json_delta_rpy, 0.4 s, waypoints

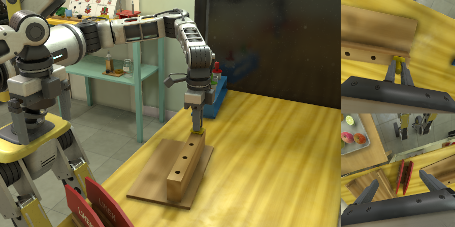R 321 -234 1111, 0 0 -100, 0 100 0, 110. L 480 179 962, 1 1 -100, -16 99 0, 14. Base. Camera 903 -721 1497, -44 78 -45, 87 50 0

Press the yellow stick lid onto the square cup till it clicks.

{"right": {"position": {"x": -0.1, "y": 0.0, "z": -0.2}}, "left": {"position": {"x": -1.7, "y": 5.8, "z": 81.3}, "grip": 0.08}, "base": {"forward": -0.1, "left": 0.0, "turn_left": 0.0}}
